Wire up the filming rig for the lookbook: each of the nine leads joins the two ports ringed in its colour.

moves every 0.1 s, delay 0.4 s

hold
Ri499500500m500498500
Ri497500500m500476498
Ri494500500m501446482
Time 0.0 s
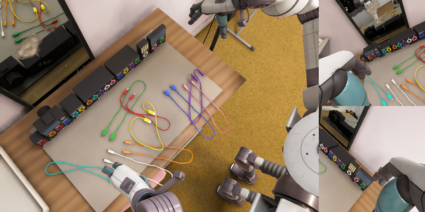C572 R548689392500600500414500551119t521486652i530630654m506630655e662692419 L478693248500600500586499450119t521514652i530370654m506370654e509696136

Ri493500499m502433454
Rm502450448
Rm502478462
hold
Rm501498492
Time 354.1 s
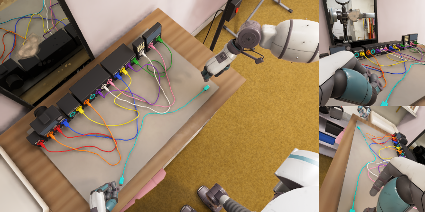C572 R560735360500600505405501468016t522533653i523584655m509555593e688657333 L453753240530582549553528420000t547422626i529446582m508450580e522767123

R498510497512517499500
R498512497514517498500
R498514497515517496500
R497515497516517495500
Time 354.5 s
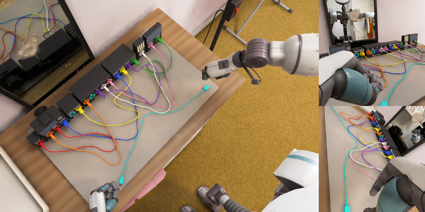C572 R560737359502598521400502501016t522533653i523584655m509555593e693654328 L453753240530582549553528420000t547422626i529446582m508450580e522767123

R496519497518519493500
R496522497520521492500e457537532
R495523498521522492500e446546533
R495520499520521492500e442548529
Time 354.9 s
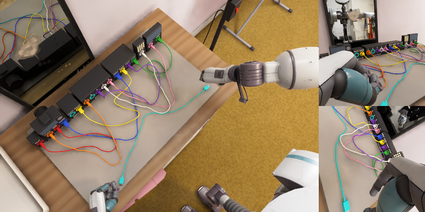C572 R560742359514592538404504527016t522533653i523584655m509555593e688659333 L453753240530582549553528420000t547422626i529446582m508450580e522767123

R496519497517518492500
R497514497514514494500
R499511498510510495500
R500507499507507496500
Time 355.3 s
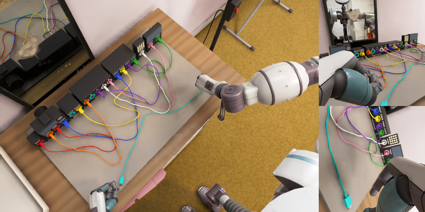C572 R559751359537576553417502556016t522533653i523584655m509555593e668676345 L453753240530582549553528420000t547422626i529446582m508450580e522767123

R500503499
hold
hold
R499505499500502500500t500501500i500499500
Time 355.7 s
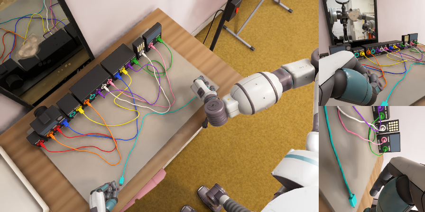C572 R559755358551565556427498569016t522533653i523584655m509555593e654688349 L453753240530582549553528420000t547422626i529446582m508450580e522766123

R498510498500504499500
R498514498500505499500
R498515499500504500500
R499514499500502500500
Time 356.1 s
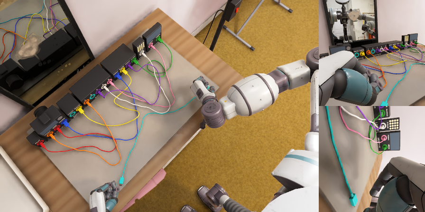C572 R559756358552565556429497570016t522533653i523584655m509555593e653689350 L453753240530582549553528420000t547422626i529446582m508450580e523766123

R500513499500501500500
R500511500
R500509500e496501501
R500505500
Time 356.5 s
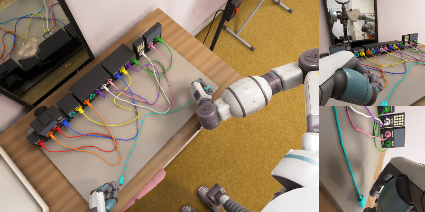C572 R558762357556564553433498574015t522534653i523583655m509555593e649694350 L453753240530582549553528420000t547422626i529446582m508450580e523766123

hold
Rt501499500
hold
hold
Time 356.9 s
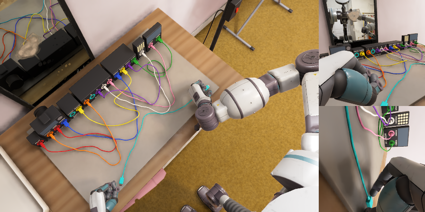C572 R558765357556564553433498574015t520534653i523583655m509555593e647695350 L453753240530582549553528420000t547422626i529446582m508450580e522767123

Rt502499500
hold
Ri500499499
Rt502499501
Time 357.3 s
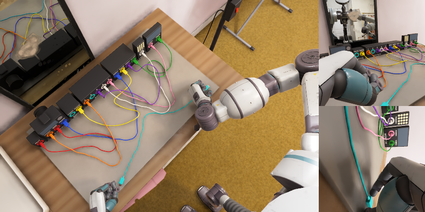C572 R558765357556564553433498574015t520534653i523583655m509555593e647695350 L453753240530582549553528420000t547422626i529446582m508450580e522767123

hold
hold
Rt502503499i501497499
Rt502508498i501492499m500500496
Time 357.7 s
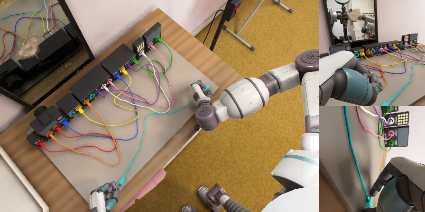C572 R558766357556564553433498574015t520533653i523583654m509555593e647695350 L453753240530582549553528420000t547422626i529446582m508450580e522767123

Rt502510497i501491498
Rt501510498i501491498m500499496
Rt501509498i501490497m500500496
Rt502513496i503484495m500500496
